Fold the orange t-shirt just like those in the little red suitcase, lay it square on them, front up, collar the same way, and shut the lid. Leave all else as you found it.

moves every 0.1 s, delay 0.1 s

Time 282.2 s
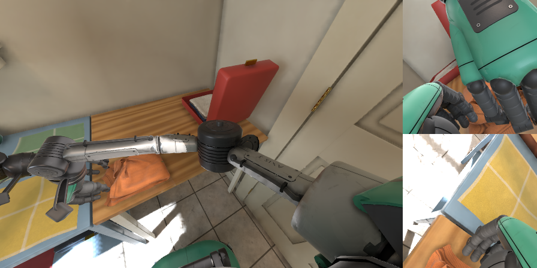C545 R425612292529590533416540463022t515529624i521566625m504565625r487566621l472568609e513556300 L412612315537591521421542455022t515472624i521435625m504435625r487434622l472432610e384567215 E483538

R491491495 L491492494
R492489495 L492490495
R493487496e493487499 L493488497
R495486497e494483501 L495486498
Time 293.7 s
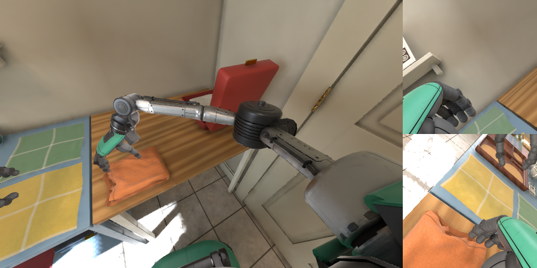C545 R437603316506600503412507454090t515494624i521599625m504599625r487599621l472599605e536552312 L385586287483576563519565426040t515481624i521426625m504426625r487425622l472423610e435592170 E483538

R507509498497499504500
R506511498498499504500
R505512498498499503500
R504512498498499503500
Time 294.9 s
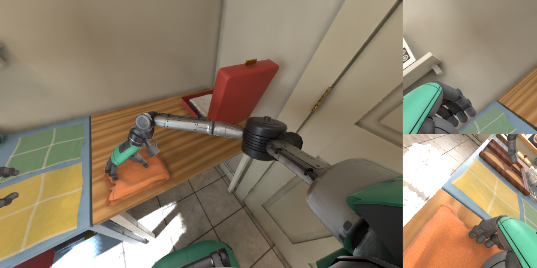C545 R440615314496600498413496451090t515494624i521599625m504599625r487599621l472599605e543561311 L385586287483576562519565426040t515481624i521426625m504426625r487425622l472423610e435592170 E483538

hold
R501500500
R500501500
R500502500
R500502500
R500502500
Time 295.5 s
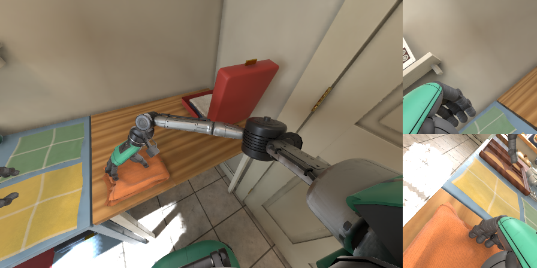C545 R440615314496600498413496451090t515494624i521599625m504599625r487599621l472599605e543561311 L385586287483576562519565426040t515481624i521426625m504426625r487425622l472423610e435592170 E483538

R500502500
R500502499
R500502499
R500502500
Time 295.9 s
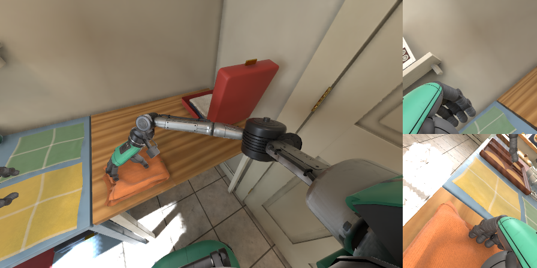C545 R440616314496600498413496451090t515494624i521599625m504599625r487599621l472599605e543562310 L385586287483576562519565426040t515481624i521426625m504426625r487425622l472423610e435592170 E483538

R500502500
hold
R500501500
R500502500
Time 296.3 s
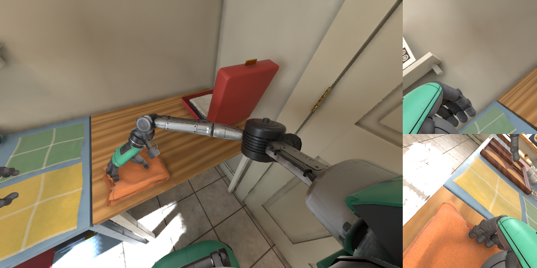C545 R440617314496600498413496451090t515494624i521599625m504599625r487599621l472599605e542562310 L385586287483576562519565426040t515481624i521426625m504426625r487425622l472423610e435592170 E483538

hold
R500502500
R500502500
R500502500
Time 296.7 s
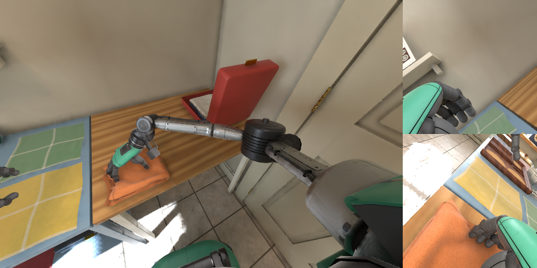C545 R440617314496600498413496451090t515494624i521599625m504599625r487599621l472599605e542562310 L385586287483576562519565426040t515481624i521426625m504426625r487425622l472423610e435592170 E483538

R500502500
hold
hold
hold
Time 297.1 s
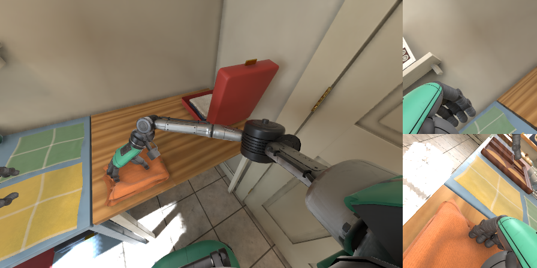C545 R440618314496600498413496451091t515494624i521599625m504599625r487599621l472599605e542563310 L385586287483576563519565426040t515481624i521426625m504426625r487425622l472423610e435592170 E483538

hold
R501501500500501500500
R502501500500503500500
R502501501499505500500t500501501
R503501501499506500500t501501501
R503501501500506500500
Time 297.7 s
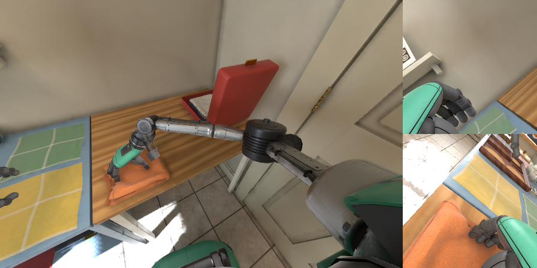C545 R441618314497600498411496455090t514494624i521599625m504599625r487599621l472599605e543563310 L385586287483576563519565426040t515481624i521426625m504426625r487425622l472423610e435592170 E483538

R503502501500507500500
R504502502500508500500t502501501i500498501m500499500r500496500l500497502
R504501502500508501500t502506501i500495501m500498500r500494500l500495502
R504502502500508501500t502512502i500492501m500496500
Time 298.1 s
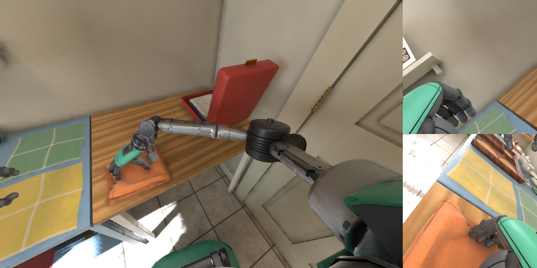C545 R442618314497600498407496463089t513495625i521599625m504599625r487599621l472599605e546562311 L385586287483576563519565426040t515481624i521426625m504426625r487425622l472423610e435592170 E483538

R504502501499508500500t502513502i500492501m500496500
R504502500499509500500
R504502501500509500500t502505500i500499500r500499500
R504502501500509501500t502499499i500501499r500498500l500499501
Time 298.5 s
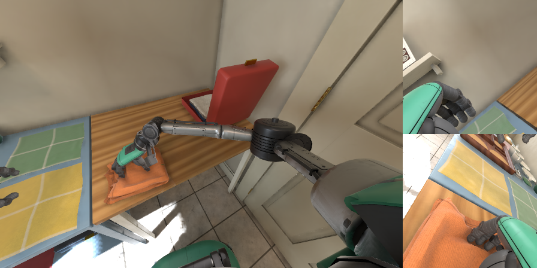C545 R443618315496600499403496474074t513504627i521590627m504595625r487594621l472594607e549562311 L385586287483576563519565426040t515481624i521426625m504426625r487425622l472423610e435592170 E483538

R504502501499509501500t503496499i500503499m500501500
R504502501499509500500t503495499m500499500r500498500l500498501
R504502501500509500500i500501500r500497500l500497501
R504502501500508500500t502496499m500499500
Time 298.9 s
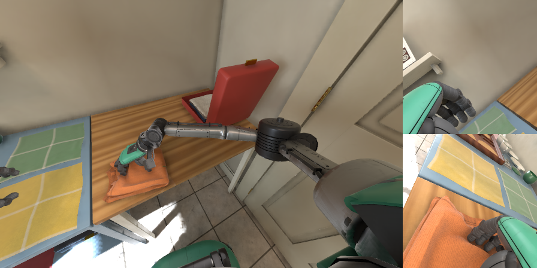C545 R444618316496600499401496486076t513503626i521592626m504595625r487592621l472593608e552562311 L385586287483576563519565426040t515481624i521426625m504426625r487425622l472423610e435592170 E483538

R505502501499508500500
R504502501499507500500t502497500i500501500
R504502501500507501500t501497500r500499500
R503502500500506501500l500499500
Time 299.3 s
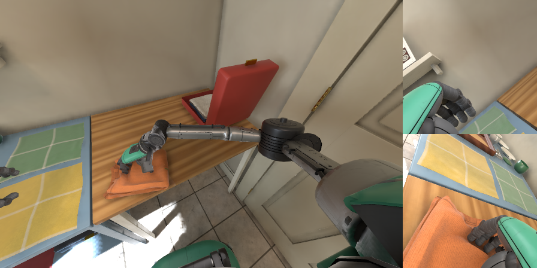C545 R446618316496600499400496497078t514501625i521593626m504595625r487590621l472591608e555562311 L385586287483576563519565426040t515481624i521426625m504426625r487425622l472423610e435592170 E483538

R503502501500506500500
R503502501500504500500
hold
R501502500
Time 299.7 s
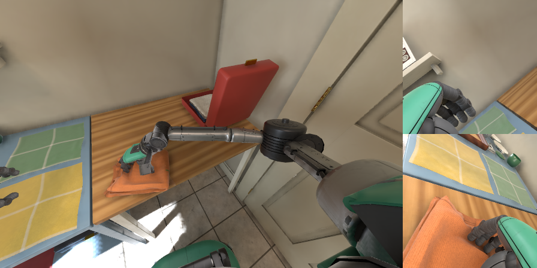C545 R446618316496600500400496504079t514500625i521593626m504595625r487589621l472590608e556563311 L385586287483576563519565426040t515481624i521426625m504426625r487425622l472423610e435592170 E483538

hold
hold
R501502500500502500500
R502502501500504500500
R503502501500505500500
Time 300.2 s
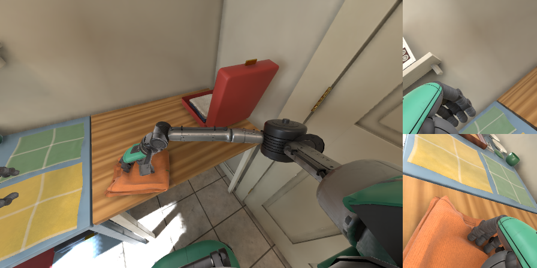C545 R446618317496600500400496506079t513500625i521593626m504595625r487589621l472590608e556563311 L385586287483576563519565426040t515481624i521426625m504426625r487425622l472423610e435592170 E483538

R503502501499505500500
R503502501499506500500
R504502501500507500500
R504502501500507500500
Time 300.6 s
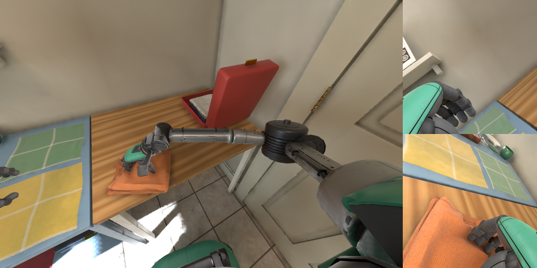C545 R447618317496600500401496514079t513500625i521593626m504595625r487589621l472590608e557563311 L385586287483576563519565426040t515481624i521426625m504426625r487425622l472423610e435592170 E483538

R503501501500507501500
R503502501500507500500
R504502502500508500500
R504502501500508500500
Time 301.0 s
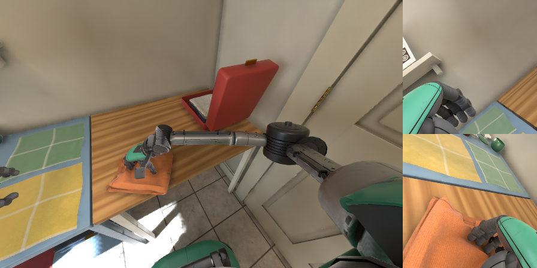C545 R448618318496600501403496523079t513500625i521593626m504595625r487589621l472590608e558564310 L385586287483576563519565426040t515481624i521426625m504426625r487425622l472423610e435592170 E483538

R504502501500508500500
R504502501500508500500
R504501501500509500500
R504502501500509500500
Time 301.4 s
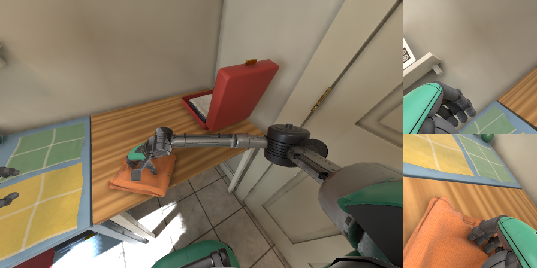C545 R450618318496600501406496534079t513500625i521593626m504595625r487589621l472590608e559566309 L385586287483576563519565426040t515481624i521426625m504426625r487425622l472423610e435592170 E483538

R504502501500509501500
R504502501500509501500
R504502501500510500500
R504502501500510500500
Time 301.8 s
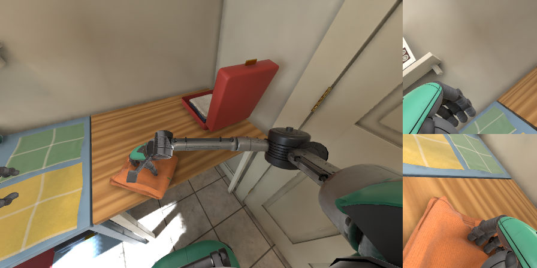C545 R451618319496600502411495546079t513500625i521593626m504595625r487589621l472590608e560567308 L385586287483576563519565426040t515481624i521426625m504426625r487425622l472423610e435592170 E483538

R504501500500510500500
R504502500500510500500
R504502500500510500500
R504501500500510500500
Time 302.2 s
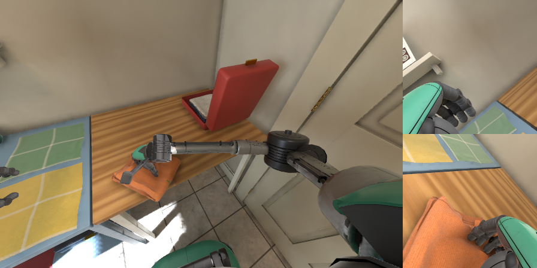C545 R452618319496600502418496558079t513500625i521593626m504595625r487589621l472590608e560569307 L385586287483576563519565426040t515481624i521426625m504426625r487425622l472423610e435592170 E483538

R504502500500510500500
R504502500500510500500
R504501501500510500500
R504502500500509500500
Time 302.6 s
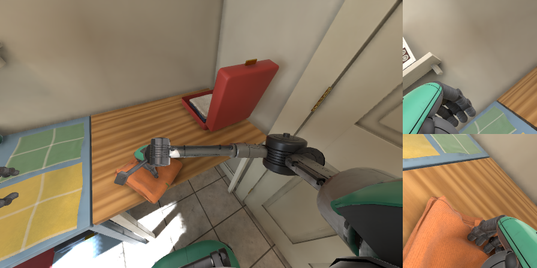C545 R454618319497600502427496568079t513500625i521593626m504595625r487589621l472590608e559571306 L385586287483576563519565426040t515481624i521426625m504426625r487425622l472423610e435592170 E483538

R504502500501509500500
R504501499501510500500
R504501498500510500500
R504502497500509500500
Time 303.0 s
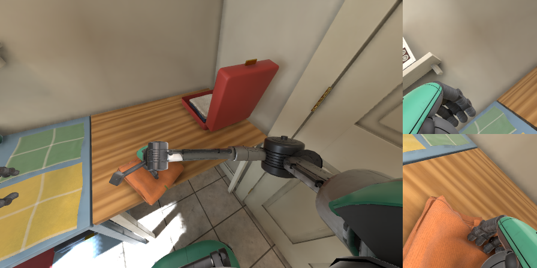C545 R455618319497600503437496577079t513500625i521593626m504595625r487589621l472590608e558573305 L385586287483576563519565426040t515481624i521426625m504426625r487425622l472423610e435592170 E483538

R504502497500509500500
R504502496500509500500
R504502496500509500500
R504502495500508500500
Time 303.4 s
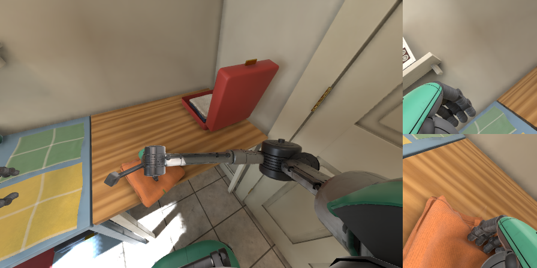C545 R457618318497600503447496584079t513500625i521593626m504595625r487589621l472590608e557575304 L385586287483576563519565426040t515481624i521426625m504426625r487425622l472423610e435592170 E483538

R504501495500508500500
R504502495500508500500
R504502495501508500500
R504502495501507500500
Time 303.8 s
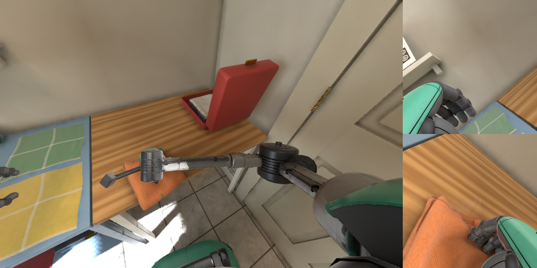C545 R458618317498600503456496590079t513500625i521593626m504595625r487589621l472590608e556577303 L385586287483576562519565426040t515481624i521426625m504426625r487425622l472423610e435592170 E483538

R503502495500507500500
R503502496500506500500
R503502496500506500500
R503502495500506500500
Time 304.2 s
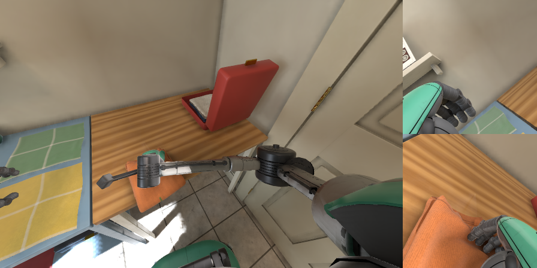C545 R460618315498600504465496593079t513500625i521593626m504595625r487589621l472590608e555578302 L385586287483576563519565426040t515481624i521426625m504426625r487425622l472423610e435592170 E483538

R503501495500506500500
R502501497500504499500
hold
R501502499
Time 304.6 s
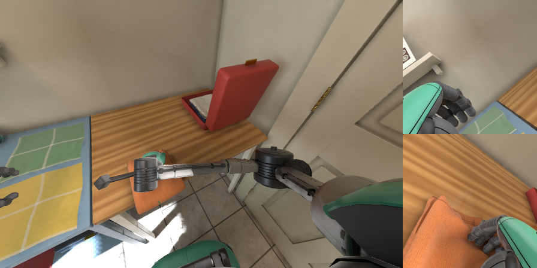C545 R460618314499600503471496596079t514500625i521593626m504595625r487589621l472590608e553579301 L385586287483576563519565426040t515481624i521426625m504426625r487425622l472423610e435592170 E483538

hold
hold
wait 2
R500494500t501498499l501498501
R500487500r500502500l501500500
